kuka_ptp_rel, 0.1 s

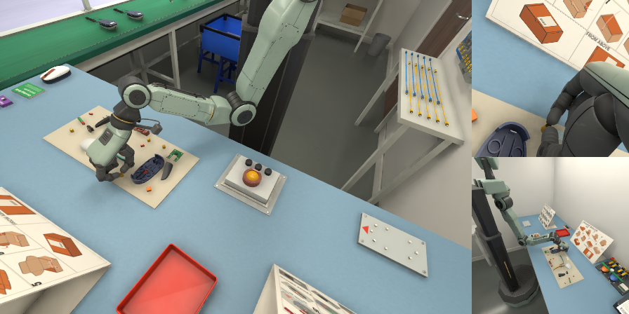R joints 64 12 105 15 -83 -22, 384 -461 27, 1 0 -100, 77 -63 1, 0, tips 22 43 129, 25 66 131, 8 52 81, -13 49 73. Torso joints 611. Base. Camera 766 -152 621, -64 6 -76, -4 99 11

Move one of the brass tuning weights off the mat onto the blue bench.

PTP_REL {A1 0.00, A2 0.26, A3 0.51, A4 -0.02, A5 -0.74, A6 0.20}
GRIP(0.6)
SET_middle({middle_x 0.0, middle_y 0.5, middle_z -1.0})
SET_ring({ring_x 0.0, ring_y 0.6, ring_z -1.0})
